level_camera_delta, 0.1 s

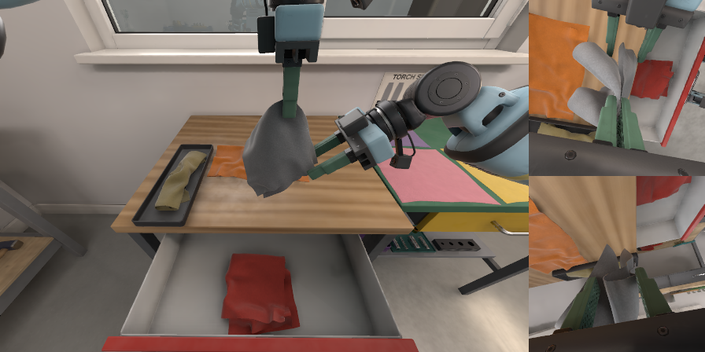R 95 224 285, -77 64 1, -1 0 -100, 45. L 40 116 292, 3 100 0, -4 0 -100, 4. Base. Head 0 42. Camera 1147, 0 67 74, 100 0 0

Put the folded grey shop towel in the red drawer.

R500500500 L500500500500500500496 B500500500
